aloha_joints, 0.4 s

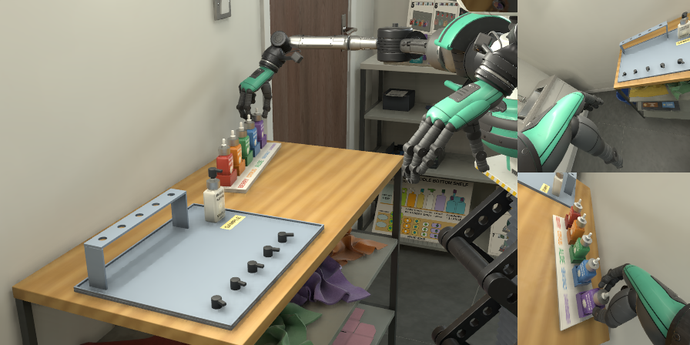R joints 81 77 -71 50 116 -68 -58, 508 -621 104, -1 0 -100, 91 41 -1, 37, tips 15 21 124, 24 73 126, 6 73 126, -10 40 65, -21 39 59. L joints 2 69 47 133 80 -101 28, 370 363 275, 0 0 -100, -100 0 0, 96, tips 15 12 123, 21 -106 124, 4 -106 125, -13 -107 122, -28 -104 102. Torso joints 230. Base. Camera 797 1288 636, -14 -93 -34, -99 16 -3
[0.027, 1.212, 0.820, 2.325, 1.400, -1.764, 0.481, 1.00, 0.015, 0.012, 0.123, 0.021, -0.106, 0.124, 0.004, -0.106, 0.125, -0.013, -0.107, 0.122, -0.028, -0.104, 0.102, 1.410, 1.341, -1.242, 0.870, 2.030, -1.180, -1.018, 0.39, 0.015, 0.021, 0.124, 0.024, 0.073, 0.126, 0.006, 0.073, 0.126, -0.010, 0.040, 0.065, -0.021, 0.039, 0.059, 0.230, 0.000, 0.000, 0.000]

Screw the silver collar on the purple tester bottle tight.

[0.026, 1.210, 0.821, 2.327, 1.399, -1.766, 0.481, 1.00, 0.015, 0.012, 0.123, 0.021, -0.106, 0.124, 0.004, -0.106, 0.125, -0.013, -0.107, 0.122, -0.028, -0.104, 0.102, 1.511, 1.140, -1.242, 0.497, 2.027, -1.438, -1.390, 0.39, 0.015, 0.021, 0.124, 0.024, 0.072, 0.126, 0.006, 0.074, 0.126, -0.010, 0.040, 0.066, -0.021, 0.039, 0.059, 0.230, 0.000, 0.000, 0.000]
